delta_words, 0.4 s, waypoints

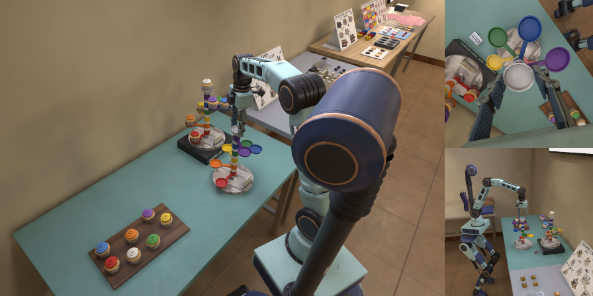R 90 683 944, 0 100 0, 38 0 -93, 55. Base. Camera 996, 3 64 76, 100 -4 0

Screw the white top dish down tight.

R right 1 away 1 cw 55 close 6 B500500500
